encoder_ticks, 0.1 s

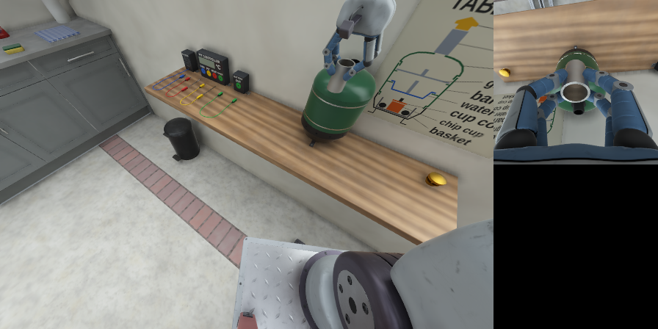R joints -5 5 108 -9 58 -47, 725 13 344, 18 -12 -98, 55 83 0, 21, tips 19 -19 146, 18 18 146, -18 19 146, -18 -20 146. Torso joints 479. Camera 247 199 559, 56 7 -82, 13 -99 0
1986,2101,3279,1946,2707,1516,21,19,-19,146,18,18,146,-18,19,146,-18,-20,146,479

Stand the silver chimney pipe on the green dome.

2027,2146,3167,1964,2765,1436,7,19,-7,141,18,1,140,-18,3,140,-18,-4,139,479
